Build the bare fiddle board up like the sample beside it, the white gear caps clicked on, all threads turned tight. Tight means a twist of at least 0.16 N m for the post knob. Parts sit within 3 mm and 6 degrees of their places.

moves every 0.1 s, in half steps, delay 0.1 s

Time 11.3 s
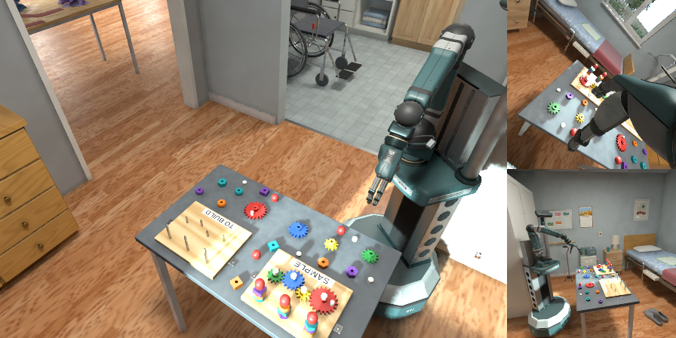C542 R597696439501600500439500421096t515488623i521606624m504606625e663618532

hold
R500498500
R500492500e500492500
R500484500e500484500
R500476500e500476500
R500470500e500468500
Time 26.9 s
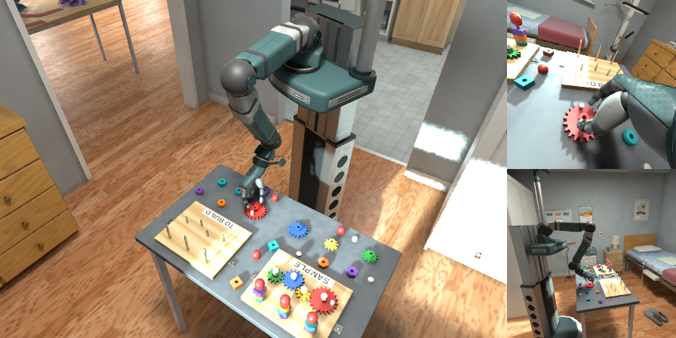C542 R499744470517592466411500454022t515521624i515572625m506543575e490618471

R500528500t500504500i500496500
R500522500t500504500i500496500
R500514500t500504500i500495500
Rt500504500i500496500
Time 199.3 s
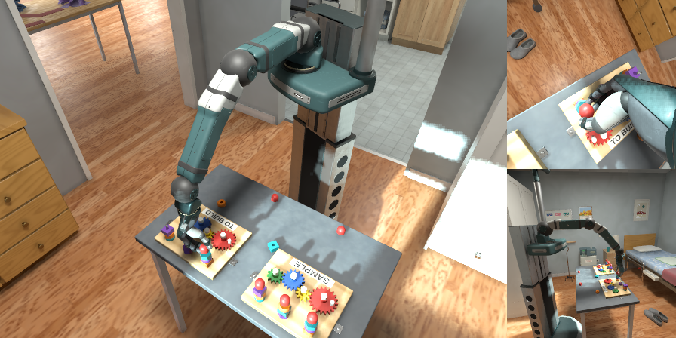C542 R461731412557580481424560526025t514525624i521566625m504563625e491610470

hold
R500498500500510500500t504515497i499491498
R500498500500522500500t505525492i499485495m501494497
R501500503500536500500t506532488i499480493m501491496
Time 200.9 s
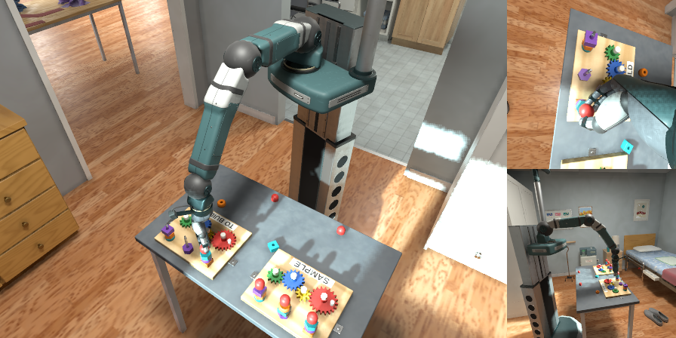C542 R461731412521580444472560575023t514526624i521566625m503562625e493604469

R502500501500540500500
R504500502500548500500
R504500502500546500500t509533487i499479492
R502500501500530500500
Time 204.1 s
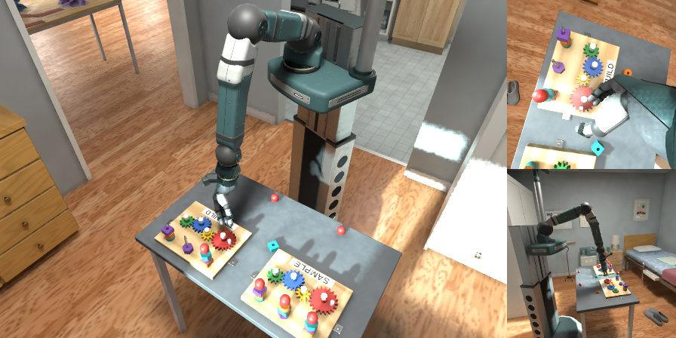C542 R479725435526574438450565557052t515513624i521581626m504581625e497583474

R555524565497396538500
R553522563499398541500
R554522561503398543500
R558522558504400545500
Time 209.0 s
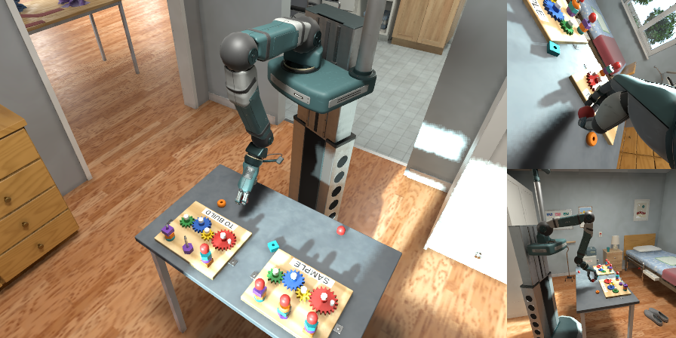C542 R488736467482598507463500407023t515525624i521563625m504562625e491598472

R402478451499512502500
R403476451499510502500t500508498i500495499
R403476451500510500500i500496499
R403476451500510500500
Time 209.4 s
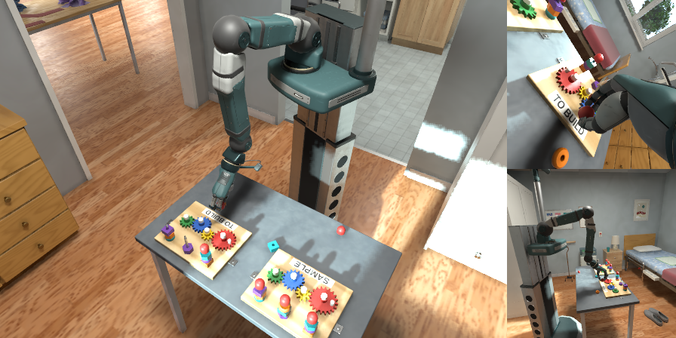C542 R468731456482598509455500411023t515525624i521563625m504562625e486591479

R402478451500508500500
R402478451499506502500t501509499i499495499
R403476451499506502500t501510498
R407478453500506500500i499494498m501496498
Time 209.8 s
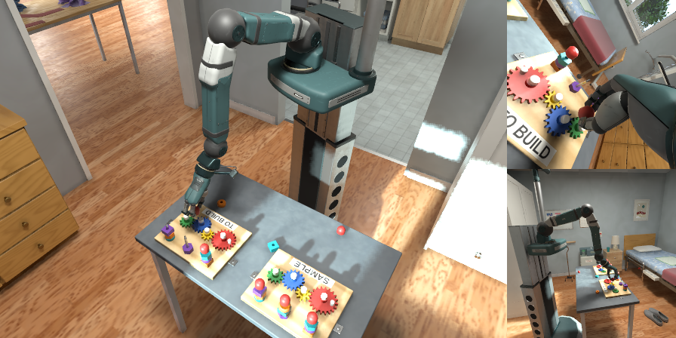C542 R447727446483598510450500414022t515525624i521563625m504562625e483589482

R416484457500506500500
R432494466
R455506478499502502500m500496499
R476514490t500507498i500496499m500497499
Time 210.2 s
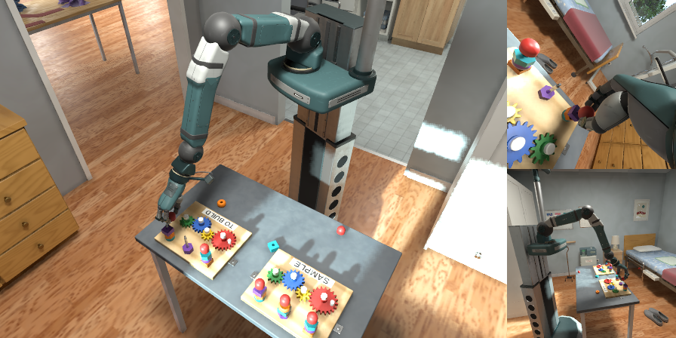C542 R430723436483598511446500416022t515525624i521563625m504562625e480592484

R491512496
Rt500507499
Rm500497499
hold
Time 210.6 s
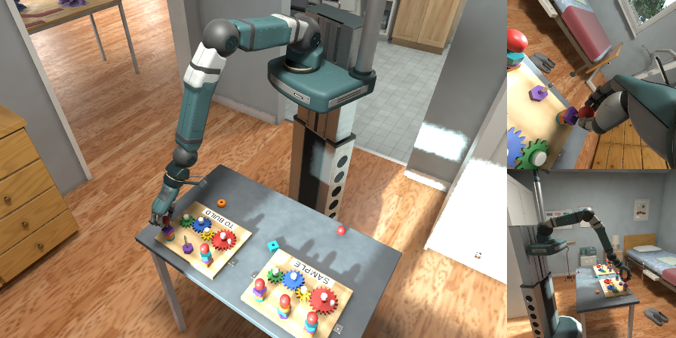C542 R427726435483598511446500416023t515525624i521563625m504562625e479596484

hold
R501502498
R501506498
R501514498
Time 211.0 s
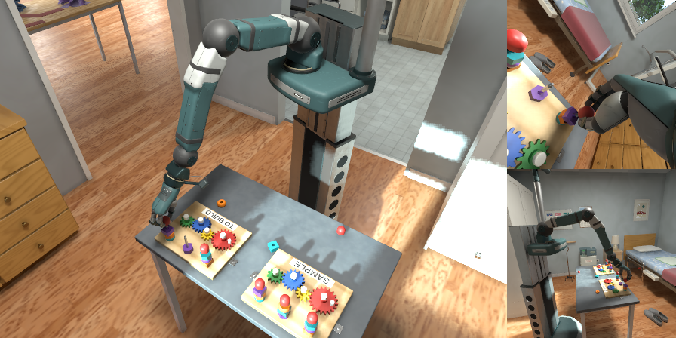C542 R427726435483598511446500416023t515525625i521563625m504562625e479596484

R500518500
hold
hold
R500500500
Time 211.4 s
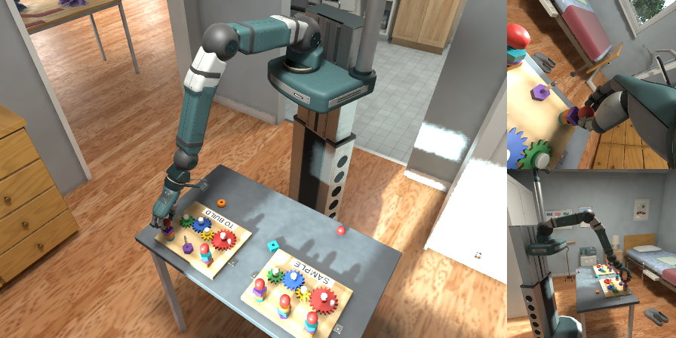C542 R427728435483598511446500416023t515525625i521563625m504562625e479598483

hold
hold
R500502500t500506498i500497499
R500506500499504497500t500506499
R496504500495524481500t500505499m500498499
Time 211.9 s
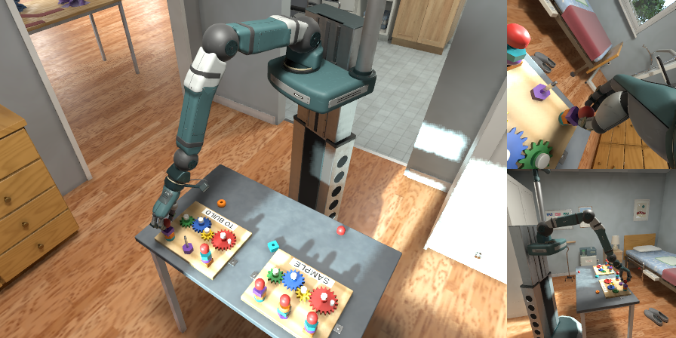C542 R427729435483598511446500416023t515525625i521563625m504562625e479598483

R491502500491548461500
R488502503487570449500i500499500
R487502505489584445500t502505499
R488502508492590444500
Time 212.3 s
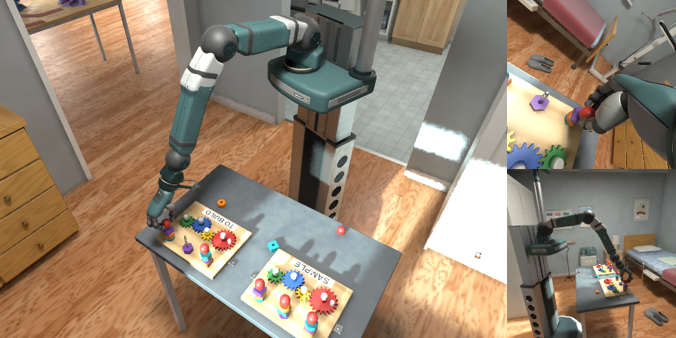C542 R426729435509599506424511436023t514524624i521562625m504563625e477600484

R490502509496594448500
R492504508499596452500
R496506509505598454500
R499508508511600459500t500506499i499498500
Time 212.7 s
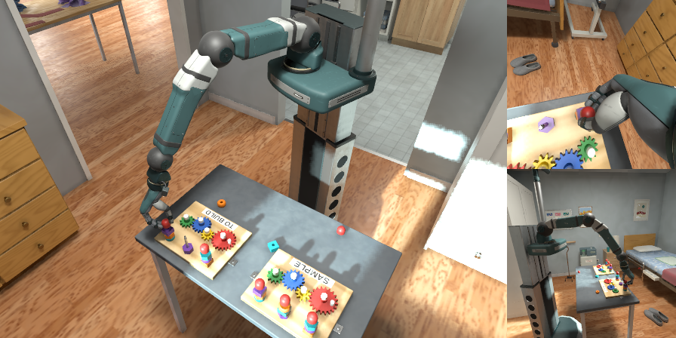C542 R425729435543589484410542494024t516525624i521563625m504564625e475605486

R503508508514600463500
R508506508510602476500t499507499
R512506507506606487500i500498499m501496500
R515504505502608496500
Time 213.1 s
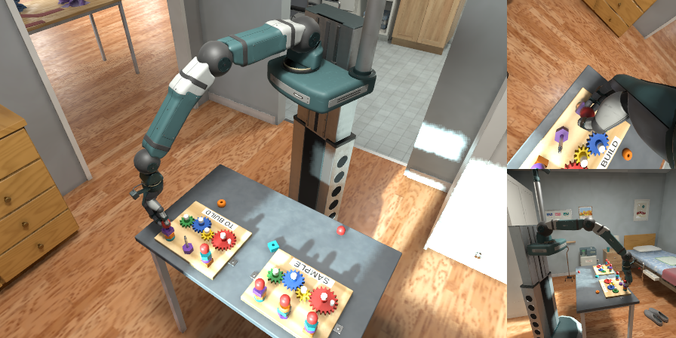C542 R424729436542580457441560554024t516524624i521562625m504564625e473611486

R516504503501608498500
R518504499500608500500
R517504496500608500500
R516504494500608500500
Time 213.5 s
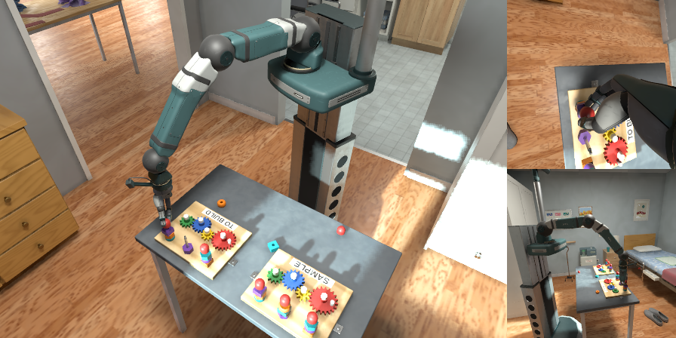C542 R425729437502580440498560580024t516524625i521562625m504564625e475606485

R513504490500602500500
R508504491499564502500
R501504492499524502500
hold
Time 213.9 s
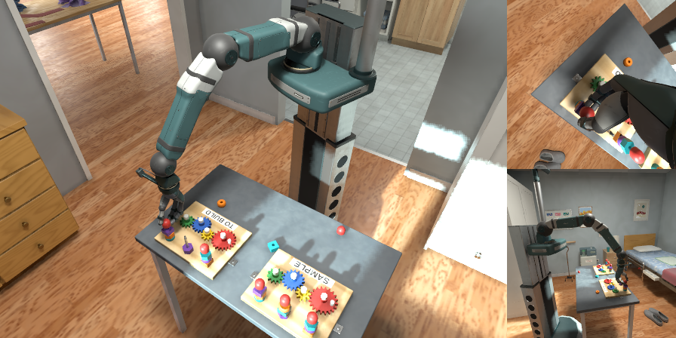C542 R427729438465580452548560565024t516524625i521562625m504564625e478605482

hold
R499504493499496502500t499505499m500497500
R496504494499490502500t500502500i500499500m500499500
R493506495499470502500t500499500i500501500m500501500
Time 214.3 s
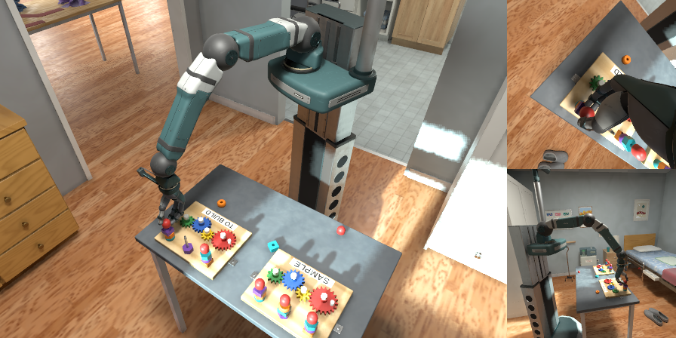C542 R427729438464580453549559564024t516524625i521562625m504564625e478605482

R492504494499444502500t500497500i500503500m500503500
R487504494497414501500t499495500i500505500m500505500
R485502495497390501500
R485500495499380502500t500499500
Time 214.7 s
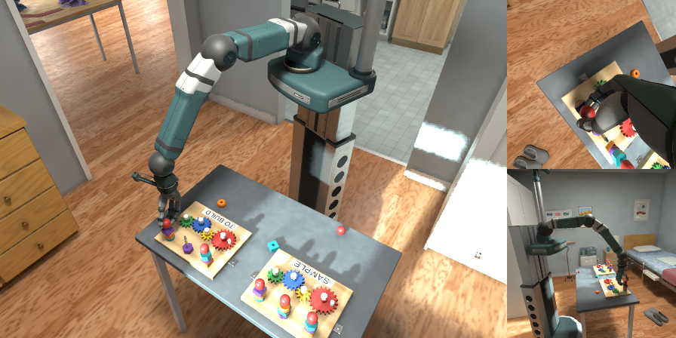C542 R426730437484580443522560577031t516521625i521567625m504567625e477606483

R487498494500378500500
R488500493500378500500
R491500490499378502500
R495500487499378502500
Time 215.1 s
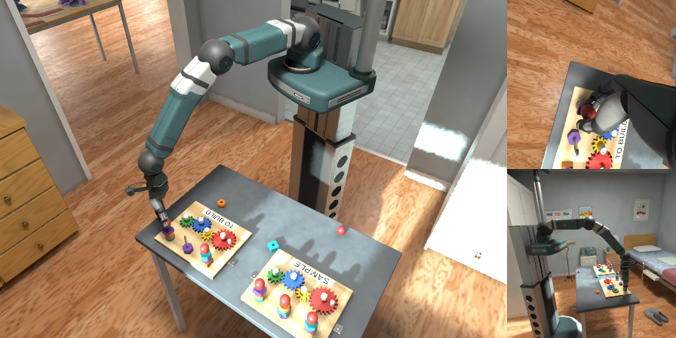C542 R425730436534580451455560566034t516520625i521568625m504570625e474611486

R497500486500378500500t499501500i500502500m500502500
R500500485500380500500
R502500486499378502500i500502501
R506500487498378504500i500502501
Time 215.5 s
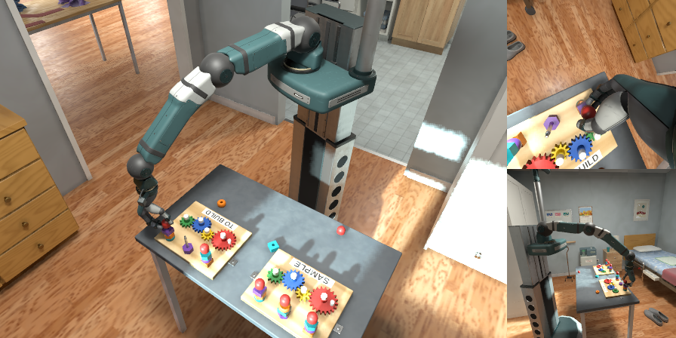C542 R425730435560580494421560508034t516521625i521569625m504571625e474621486

R509500489498378506500t500501500
R510498491498380506500i500501500
R513500495499380506500
R514500497503378503500
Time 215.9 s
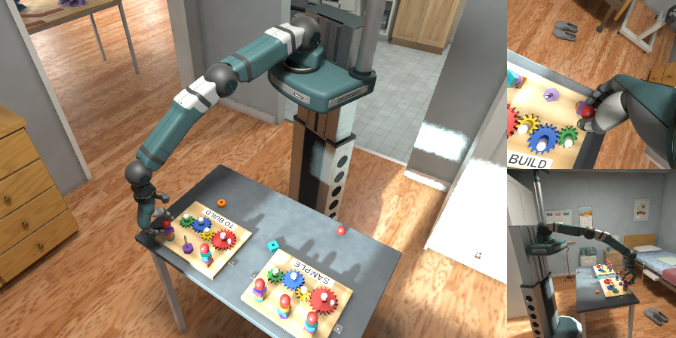C542 R426730434541582541442558443035t516522625i521571626m504572625e477627483

R513500499504378500500
R513500501505378498500
R513500506506380496500
R512500507503380497500
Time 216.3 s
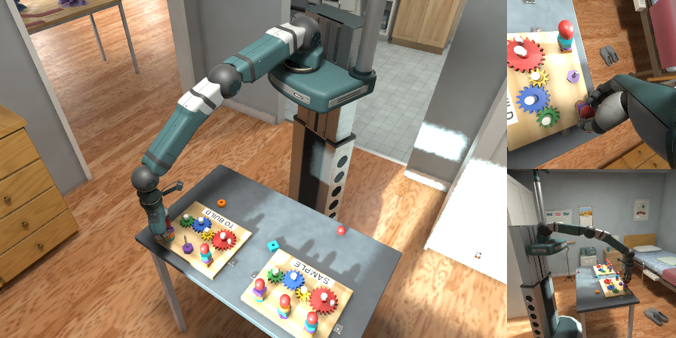C542 R427730435493581559506559420035t516522625i521572626m504572625e480625480

R511500509503378499500
R508498512500378500500
R504498515500380500500
R500500515500380500500
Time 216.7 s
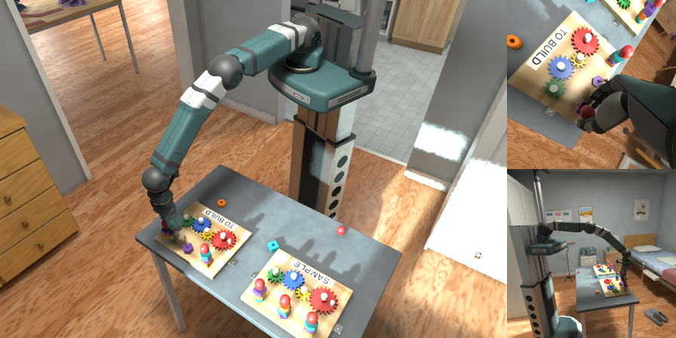C542 R428730436450580534566560455035t516522625i521572626m504572625e481616478

R498500514501378498500
R496500514501378498500
R493500512500386500500
R495500507500428500500
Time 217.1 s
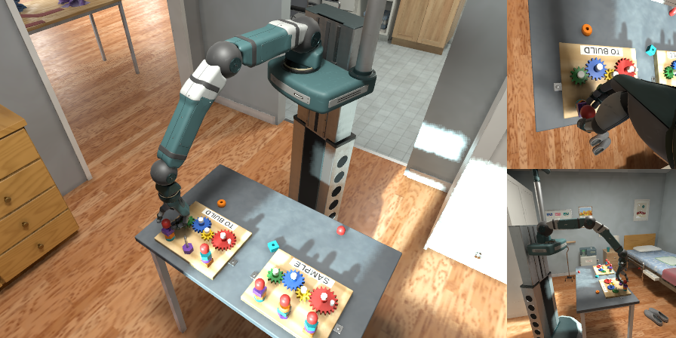C542 R427730437442580484577560522035t516522625i521572626m504572625e480608479

R499500502500470500500
hold
hold
R500500500500504500500t500507500i500494500m500495500
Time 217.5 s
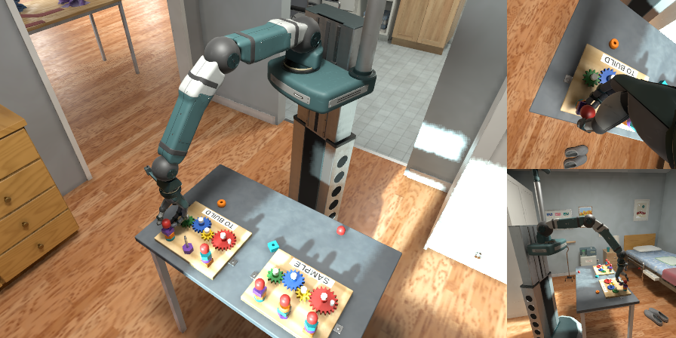C542 R427730437450580466566560545035t516522625i521572626m504572625e479606480

R500500500500508500500
R501500498500514500500i500494500m500495500
R503502497500524500500t500500499i500498500m500495500
R504502495500546500500t500505498i500497499m500499499
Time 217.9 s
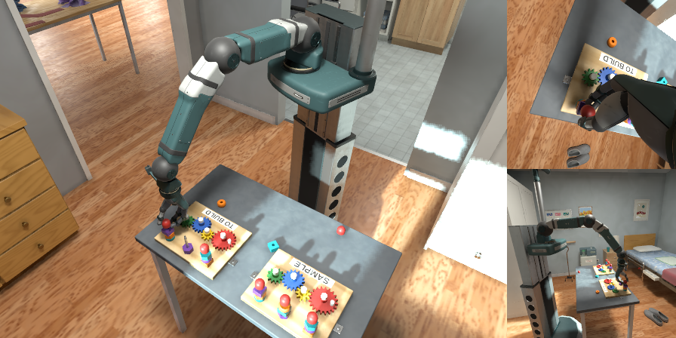C542 R427730437449580469568560542027t515525625i521567626m504567626e479606480

R503500493500570500500t500510498i499495499m500499499
R504500491500592500500t501513497i499493498m500499499
R503500488500608500500t502510498i499495498
R501500487500616500500
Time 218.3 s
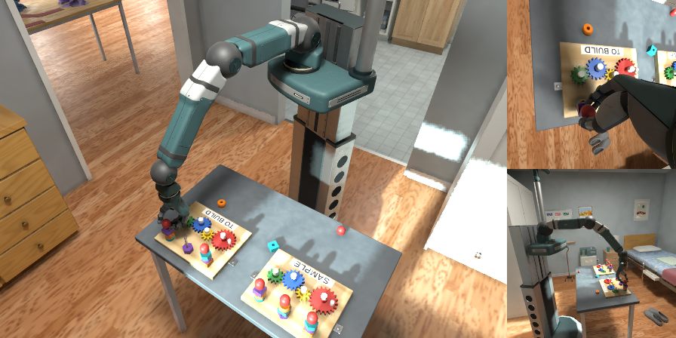C542 R427730436440580495580560506026t514526625i521566626m504567625e481610479

R499500487500618500500t502510498i500494499m500497499
R497500488500618500500t502511498i500494499
R494500489500620500500t502512498i500493499
R491500490499620502500t503513497
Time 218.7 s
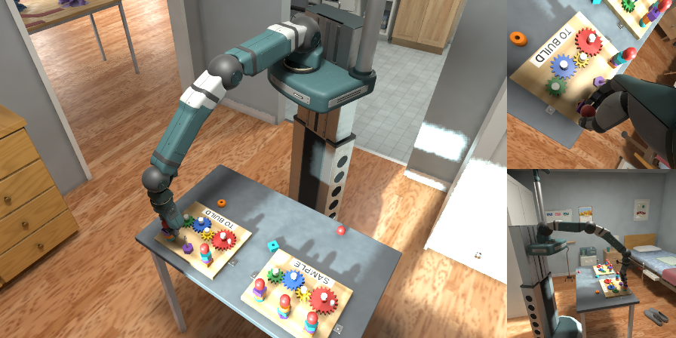C542 R427730436457580542558560445026t514526625i521566626m504567625e481619478

R490500493497618503500
R489500495494618504500
R488500497494618504500i499493498m500497499
R487500501496620500500
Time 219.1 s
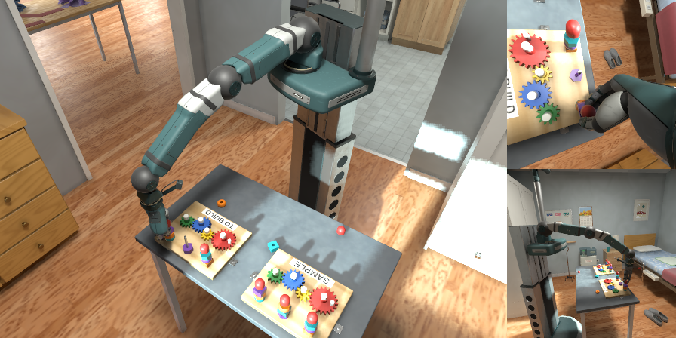C542 R427730435502581559495559419025t514526625i521566626m504567625e479627481

R486498503496620498500
R487500505500618496500
R488500508502618494500
R489500510502618496500
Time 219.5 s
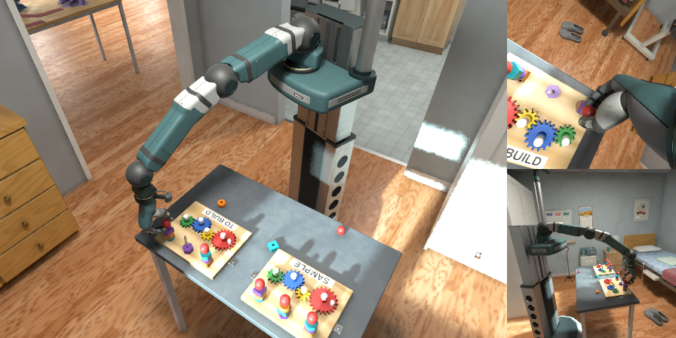C542 R426730434546581536436559450025t515526625i521565626m504567625e476627484

R493498512501618498500
R496498514500618500500
R501498513500618500500
R503498514500620500500
